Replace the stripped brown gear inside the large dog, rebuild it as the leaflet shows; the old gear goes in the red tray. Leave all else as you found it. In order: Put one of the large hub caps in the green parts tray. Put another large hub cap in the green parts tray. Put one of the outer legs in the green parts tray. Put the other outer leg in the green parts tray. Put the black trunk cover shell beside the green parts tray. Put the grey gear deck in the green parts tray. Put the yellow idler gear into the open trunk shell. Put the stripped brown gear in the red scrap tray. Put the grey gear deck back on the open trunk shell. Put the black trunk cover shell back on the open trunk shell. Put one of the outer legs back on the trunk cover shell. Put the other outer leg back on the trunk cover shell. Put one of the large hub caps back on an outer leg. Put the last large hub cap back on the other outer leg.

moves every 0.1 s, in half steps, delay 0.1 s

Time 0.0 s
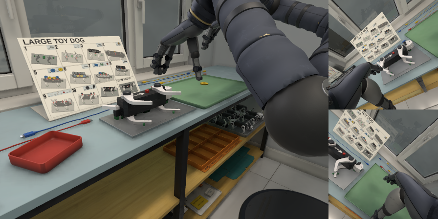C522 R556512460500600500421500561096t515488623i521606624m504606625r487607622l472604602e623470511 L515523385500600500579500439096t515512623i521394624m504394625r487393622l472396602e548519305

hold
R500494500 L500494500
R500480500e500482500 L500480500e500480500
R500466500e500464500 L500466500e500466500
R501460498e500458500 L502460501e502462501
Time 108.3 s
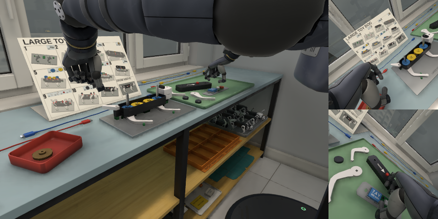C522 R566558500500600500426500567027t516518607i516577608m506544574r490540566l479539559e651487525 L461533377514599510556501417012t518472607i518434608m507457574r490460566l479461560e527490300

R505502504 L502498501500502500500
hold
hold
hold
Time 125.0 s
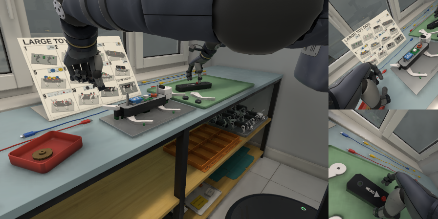C522 R543559514501600500454500589072t515503624i524590626m506590625r490540566l479539559e627495526 L461533377514599509554500416012t518472607i518434608m507457574r490460566l479461560e527489300

R500526500
R500510500502500501500
hold
hold
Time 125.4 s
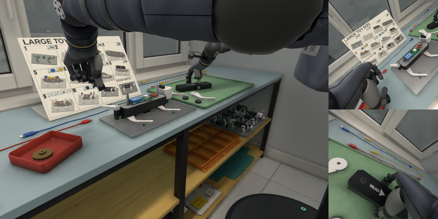C522 R543565515500600500454500589072t515503624i524590626m506590625r490540566l479539559e626497526 L461533377514599509554500416012t518472607i518434608m507457574r490460566l479461560e527489300

Rt500505500i500497500m500496500
Rt500512500i500489500m500488500
Rt500512500i500489500m500488500
Rt500510500i500490500m500493500
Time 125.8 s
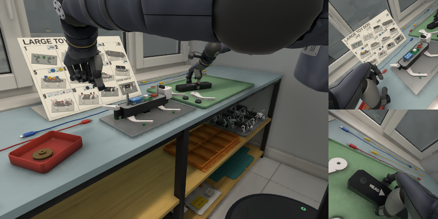C522 R543565514500600500454500589057t515510624i524583626m506582626r490540566l479539559e626497526 L461533377514599509554500416012t518472607i518434608m507457574r490460566l479461560e527489300

Rt501511499i499498500m500497499r500500499l500500499
Rt502531493i499489498m500488496r500500497l500500498
Rt504548485i498480496m500479493l501500497
Rt504546484i498477495m500477492r500500497l501501497
R500498500t505549482i498472494m499472491r500500497
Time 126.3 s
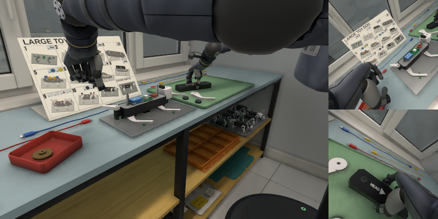C522 R543565515500600500454500589051t515515624i524582625m506582625r490540563l479539557e626497526 L461533377514599509554500416012t518472607i518434608m507457574r490460566l479461560e527489300

R500488500r500500497l501501498
R500474500t504546483i498474494m499474492r500500497l500500498
R500456500t503541487i498479496m499478494l500500498
R501448498t503535491i499483498m500482496r500501497l500500498
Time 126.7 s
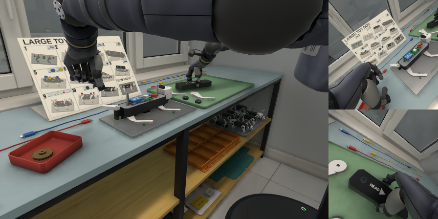C522 R543561515500600500454500589051t515514625i524580625m506580625r490540560l479540554e626496526 L461533377514599509554500416012t518472607i518434608m507457574r490460566l479461560e527489300

R501456498t502529493i499485498m500484497l500501498
R500470500t502526495i499487498m500486497r500501498
R500486500t501523495i499488498m499487497r500501498l500501499
Rt501523496m499486497l500501499
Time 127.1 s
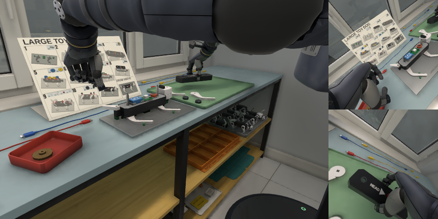C522 R543553514500600500454500589052t515514625i524581625m507581625r490541557l478541552e627494526 L461533377514599509554500416012t518472607i518434608m507457574r490460566l479461560e527489300

Rt502528494i499486498m499484496r499501499
Rt503536491i498482498m500481495
R498498499t503541488i498480497m500479494
R492494491500498500500t504542487i498479496m499478493r500501500e487494500
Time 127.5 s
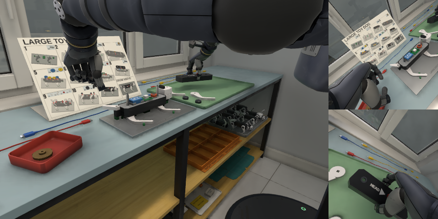C522 R543553514500600500454500589052t515513624i524580625m506580625r490542556l478542551e627494526 L461533377514599509554500416012t518472607i518434608m507457574r490460566l479461560e527489300

R484488479m499478494
R471478460500494500500t503541488m499479494
R459470441498492499500t503539489i499481497
R448464426500492500500t503536490i499482497m500481495
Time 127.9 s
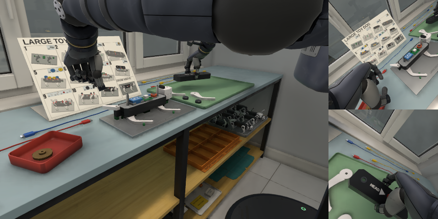C522 R539550508500600500452500587051t515513624i523580625m506580625r490543556l478542551e623493526 L461533377514599509554500416012t518472607i518434608m507457574r490460566l479461560e527489300

R443462416500490500500t502533492i499484498m500483496e415498482
R440464414500490500500t502531493i499485498m500484496e406492475
R440468414498490499500t502530493i499486498m499485496
R438474413498490499500t502528494i499487498
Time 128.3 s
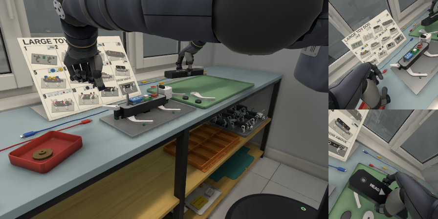C522 R526542490500600500446500584052t515513624i524580626m507580625r490543556l478542551e605493522 L461533377514599509554500416012t518472607i518434608m507457574r490460566l479461560e527489300

R438478413500490500500
R438486410500488500500t502530493i499486498
R438490410500488500500t502532493i499485498m500484496
R437496411500488500500t502534492i499484498m500483496e422496438
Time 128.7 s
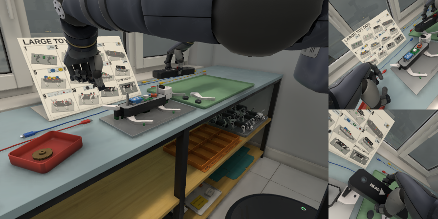C522 R513538470501600500439501579052t515513624i524580625m506580625r490543556l478542551e585494512 L461533377514599509554500416012t518472607i518434608m507457574r490460566l479461560e527489300

R437498411500490500500t502535491i499483497m500482495e427494435
R438500410500490500500e429500426
R438500410499490502500t502534491e436502424
R438500410499490502500e441498421
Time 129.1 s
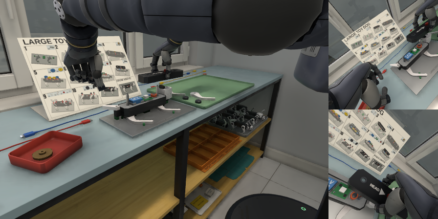C522 R500538451502600500433501574052t515513624i524580625m507580625r490543556l478542551e569493497 L461533377514599509554500416012t518472607i518434608m507457574r490460566l479461560e527489300

R440500414500490500500e450492423
R448498426500490500500
R459498441499492502500
R474498462t503533492i498484498m499483496
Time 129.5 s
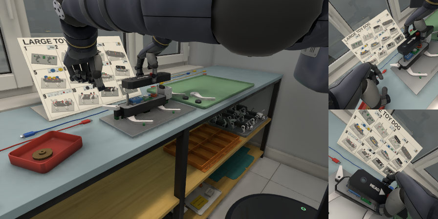C522 R488538433503600500428502569052t515513624i524580625m507580625r490543556l478542551e558492479 L461533377514599509554500416012t518472607i518434608m507457574r490460566l479461560e527489300

R486500480499498502500
R492500491
hold
hold
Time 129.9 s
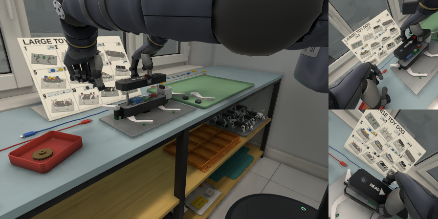C522 R484538428502600499427502568052t515513624i524580626m506580625r490543556l478542551e555492473 L461533377514599509554500416012t518472607i518434608m507457574r490460566l479461560e527489300

R501498498
hold
hold
R500500500
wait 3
R503500500503498503500
R503502500506498505500
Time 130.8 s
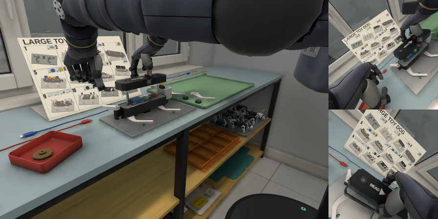C522 R484538428502600499427502568052t515513624i524580626m506580625r490543556l478542551e555492473 L461533377514599509554500416012t518472607i518434608m507457574r490460566l479461560e527489300

R504506498508498507500
R505510497509498508500
R504522498
R502530501
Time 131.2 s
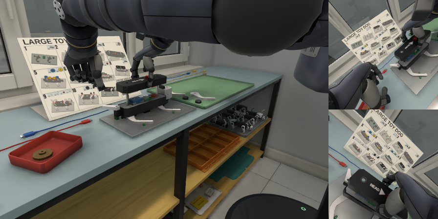C522 R485540428496600505426494567052t515513624i524580626m506580625r490543556l478542551e555493473 L461533377514599509554500416012t518472607i518434608m507457574r490460566l479461560e527489300

R499532502
R500530500
R501526498
R500518500
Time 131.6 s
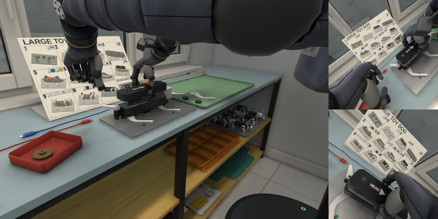C522 R485547428497600505426494567052t515513624i524580626m506580625r490543556l478542551e556497473 L461533377514599509554500416012t518472607i518434608m507457574r490460566l479461560e527489300

R500516500
R500518500
R500516500e502500501
R501514498
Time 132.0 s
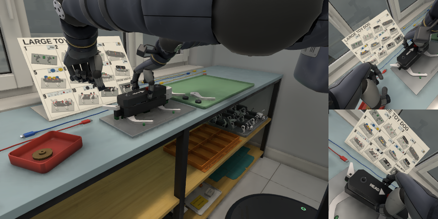C522 R485551428497600505426494567052t515513624i524580626m506580625r490543556l478542551e556499472 L461533377514599509554500416012t518472607i518434608m507457574r490460566l479461560e527489300

hold
Rt503534491i499483497m499482495
hold
hold
R502508501
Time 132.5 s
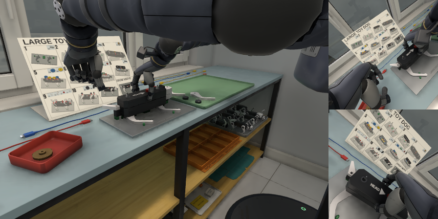C522 R485552428497600505426494567052t515514624i524581626m506581626r490543556l478542551e556499472 L461533377514599509554500416012t518472607i518434608m507457574r490460566l479461560e527489300

R502516501
R500520500
R500528500502500501500
R500532500t503535491i498481497m500479494
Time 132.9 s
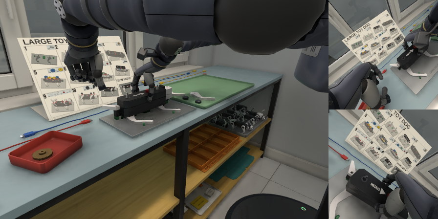C522 R485553428496600505426494567051t515515624i524581625m506581626r490543556l478542551e556500472 L462533377514599509554501416012t518472607i518434608m507457574r490460566l479461560e527489300

R502536501t503539489i498479496
Rm500479494
hold
hold
R502522501
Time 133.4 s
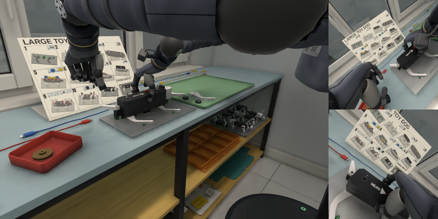C522 R485554428495600505426493567051t515514624i523581625m506581625r490543556l478542551e556500472 L462533377513599509554501416012t518472607i518434608m507457574r490460566l479461560e527489300

R502512501
R502504501
R502498501
R500494500
